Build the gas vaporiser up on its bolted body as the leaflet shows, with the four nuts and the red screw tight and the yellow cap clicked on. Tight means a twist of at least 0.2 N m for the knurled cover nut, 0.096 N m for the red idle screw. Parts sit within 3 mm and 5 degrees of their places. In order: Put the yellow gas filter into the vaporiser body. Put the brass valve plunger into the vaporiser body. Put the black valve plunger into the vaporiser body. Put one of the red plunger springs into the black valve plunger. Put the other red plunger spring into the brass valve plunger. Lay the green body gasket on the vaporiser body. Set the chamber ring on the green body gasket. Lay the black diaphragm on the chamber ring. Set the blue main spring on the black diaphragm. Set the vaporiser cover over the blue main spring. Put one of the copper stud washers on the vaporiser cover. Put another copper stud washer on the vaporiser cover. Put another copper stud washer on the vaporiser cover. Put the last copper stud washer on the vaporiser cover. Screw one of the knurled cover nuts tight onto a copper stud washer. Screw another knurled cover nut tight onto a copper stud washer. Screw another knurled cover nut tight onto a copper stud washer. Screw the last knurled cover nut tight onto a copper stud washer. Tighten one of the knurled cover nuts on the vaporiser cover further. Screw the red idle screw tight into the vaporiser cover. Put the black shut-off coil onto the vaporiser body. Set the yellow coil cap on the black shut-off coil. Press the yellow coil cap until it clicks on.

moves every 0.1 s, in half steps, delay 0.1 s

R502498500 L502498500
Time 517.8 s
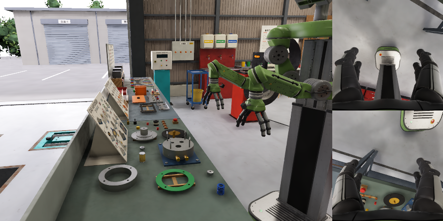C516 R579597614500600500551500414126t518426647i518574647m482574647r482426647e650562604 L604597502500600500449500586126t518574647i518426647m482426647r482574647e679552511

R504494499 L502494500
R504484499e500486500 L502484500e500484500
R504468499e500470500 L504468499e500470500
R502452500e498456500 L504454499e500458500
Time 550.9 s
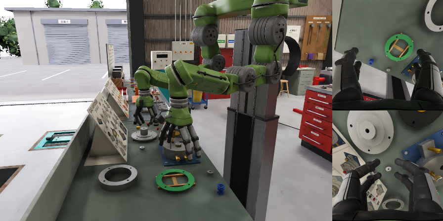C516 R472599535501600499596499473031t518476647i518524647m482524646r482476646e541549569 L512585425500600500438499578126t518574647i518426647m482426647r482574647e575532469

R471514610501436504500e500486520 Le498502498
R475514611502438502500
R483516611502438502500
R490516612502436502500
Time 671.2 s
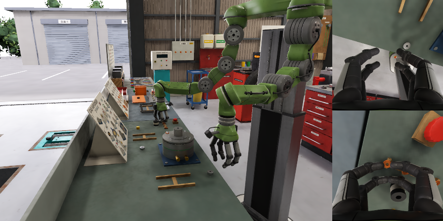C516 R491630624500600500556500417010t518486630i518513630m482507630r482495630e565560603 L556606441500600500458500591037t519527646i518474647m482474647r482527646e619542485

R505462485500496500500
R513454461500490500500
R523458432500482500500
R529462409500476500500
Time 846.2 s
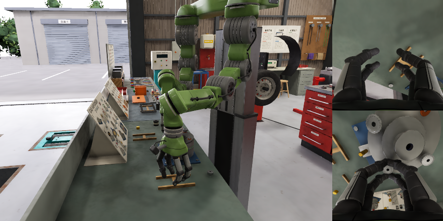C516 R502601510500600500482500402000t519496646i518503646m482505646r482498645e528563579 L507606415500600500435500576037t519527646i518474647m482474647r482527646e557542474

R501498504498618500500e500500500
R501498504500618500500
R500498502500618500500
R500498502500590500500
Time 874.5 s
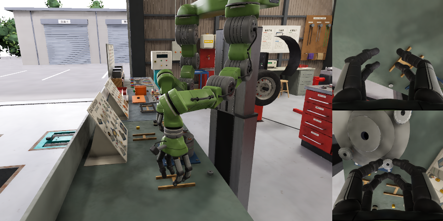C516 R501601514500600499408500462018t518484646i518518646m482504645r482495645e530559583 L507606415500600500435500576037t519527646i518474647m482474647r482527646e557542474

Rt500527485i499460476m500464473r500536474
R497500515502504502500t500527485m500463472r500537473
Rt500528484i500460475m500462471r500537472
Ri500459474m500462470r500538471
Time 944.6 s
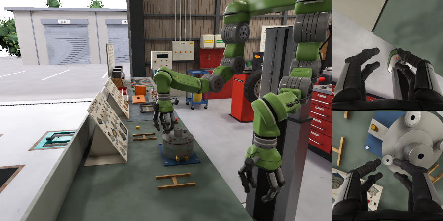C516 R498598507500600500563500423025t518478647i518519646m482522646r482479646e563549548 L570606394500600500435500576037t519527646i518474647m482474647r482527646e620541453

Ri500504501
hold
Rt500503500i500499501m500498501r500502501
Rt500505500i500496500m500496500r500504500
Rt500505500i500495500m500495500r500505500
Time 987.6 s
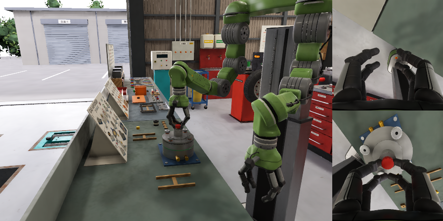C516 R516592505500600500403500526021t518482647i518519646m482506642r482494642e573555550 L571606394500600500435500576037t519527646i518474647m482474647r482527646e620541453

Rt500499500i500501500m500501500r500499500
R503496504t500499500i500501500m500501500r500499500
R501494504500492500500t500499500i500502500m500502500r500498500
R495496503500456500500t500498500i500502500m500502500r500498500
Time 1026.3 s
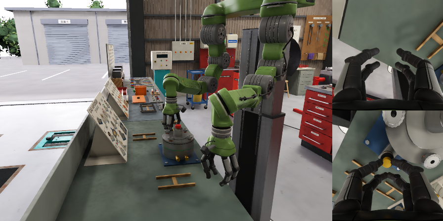C516 R508608530500600501439501421014t518484646i518514647m482504646r482494646e563556582 L545606414500600500435500576037t519527646i518474647m482474647r482527646e594541473

Rt500499500i500501500m500501500r500499500
Ri500501500
Rt500499499i500502499m500501499r500499499
R500498502500498498500t500498499m500501499r500499499
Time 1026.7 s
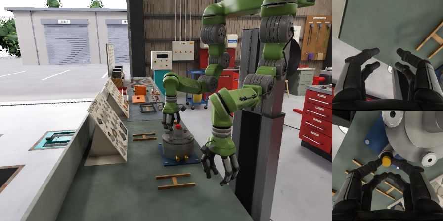C516 R507606530500600500439500421017t519481646i518515647m482506646r482492646e563556582 L545606414500600500435500576037t519527646i518474647m482474647r482527646e594541473

R500496502t500495500i500506500m500506500r500494500
R496472501500500500500t500492501i500508501m500515501r500485501
R488446500t500495501i500507500m500516501
R459442498500502500500t500498501i500504500
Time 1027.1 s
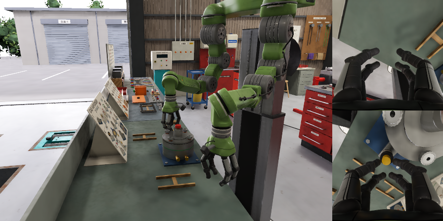C516 R507604530500600500440500420028t519476646i518520647m482512646r482486646e562555581 L544606414500600500435500576037t519527646i518474647m482474647r482527646e594541473

R428454496t500502500r500496500
R409462494
R405466492
R405468492
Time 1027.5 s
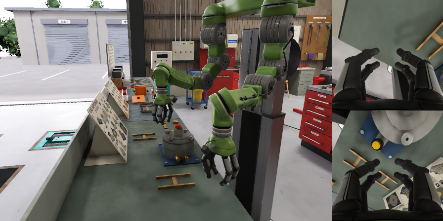C516 R494594529501600500439500421032t519476646i518524647m482523647r482477647e553550575 L545606414500600500435500576037t519527646i518474647m482474647r482527646e594541473

R407468492
R409468494e426460468
R411468495
R424472495
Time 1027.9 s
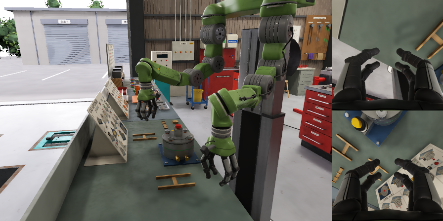C516 R474588526501600500439501421032t519476646i518524647m482524647r482476647e537543567 L544606414500600500435500576037t519527646i518474647m482474647r482527646e594541473

R440478496
R465488499
hold
R502498502
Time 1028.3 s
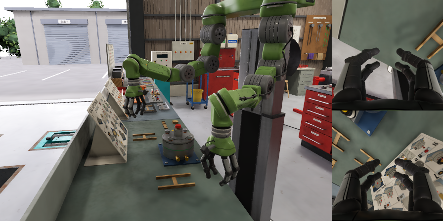C516 R461584525501600500439501421032t519476646i518524647m482524647r482476647e526536563 L544606414500600500435500576037t519527646i518474647m482474647r482527646e594541473

hold
hold
hold
hold
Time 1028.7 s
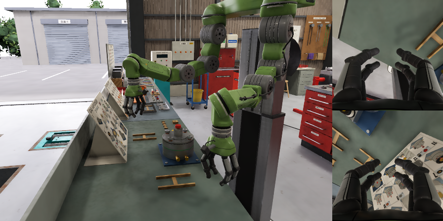C516 R461583525500600500439500421032t519476646i518524647m482524647r482476647e527537563 L545606414500600500435500576037t519527646i518474647m482474647r482527646e594541473

hold
hold
hold
hold
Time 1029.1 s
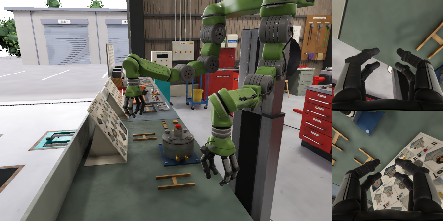C516 R461584525500600500439500421032t519476646i518524647m482524647r482476647e527537563 L545606414500600500435500576037t519527646i518474647m482474647r482527646e594541473

hold
hold
hold
hold
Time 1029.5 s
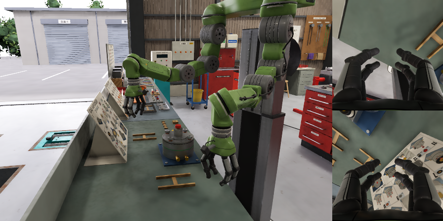C516 R461583525500600500439500421032t519476646i518524647m482524647r482476647e527537563 L545606414500600500435500576037t519527646i518474647m482474647r482527646e594541473

hold
hold
hold
hold
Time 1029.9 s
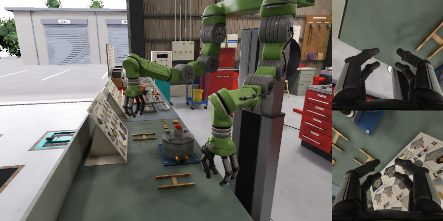C516 R461584525500600500439500421032t519476646i518524647m482524647r482476647e527537563 L545606414500600500435500576037t519527646i518474647m482474647r482527646e594541473

done
